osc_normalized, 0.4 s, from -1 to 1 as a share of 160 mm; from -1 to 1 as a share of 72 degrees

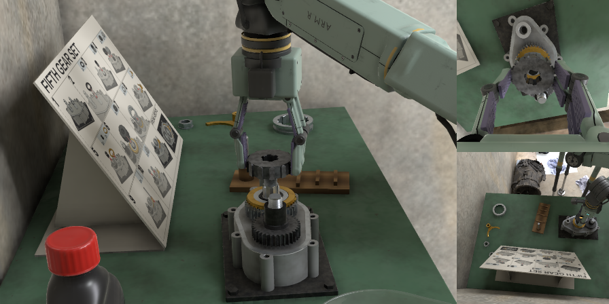R 583 212 144, 0 0 -100, -97 -23 0, 63. Base. Camera 218 1015 527, 43 -81 -39, -89 -45 -5

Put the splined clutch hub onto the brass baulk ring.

[-0.008, -0.001, -0.123, 0.000, 0.000, 0.000, 0.11, 0.000, 0.000, 0.000]
